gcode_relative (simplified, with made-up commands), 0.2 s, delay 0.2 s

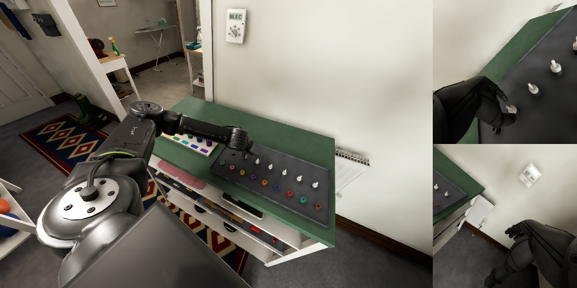R 376 -428 283, 0 0 -100, 100 0 0, 81, tips 13 -10 103, 18 89 104, 3 90 105, -11 90 102, -24 88 86. L 544 207 43, 4 0 -100, -100 -7 -4, 16, tips 13 -19 105, 13 -59 105, 5 -37 62, -9 -34 56, -18 -34 49. Base. Head 38 46. Camera 116 49 559, 55 43 -72, 61 -79 0

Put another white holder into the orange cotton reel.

T2 G91 G1 X0.0 Y0.0 Z0.0 A0.0 B0.0 C0.0 S15.2
T2 M100 (thumb) -0.2 -2.3 0.1
